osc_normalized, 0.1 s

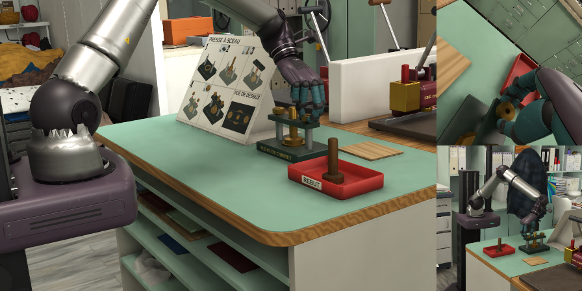R 612 119 106, -1 0 -100, 13 -99 0, 21, tips 14 28 124, 24 64 125, 6 64 125, -10 43 56, -22 42 51. Camera -53 -908 382, 38 89 -27, 91 -41 -7

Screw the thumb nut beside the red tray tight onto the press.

[0.000, 0.000, 0.000, 0.000, 0.000, 0.000, 0.87, -0.009, -0.037, 0.018, 0.000, 0.018, 0.009, 0.001, 0.020, 0.009, 0.000, 0.000, 0.000, 0.000, 0.000, 0.000]
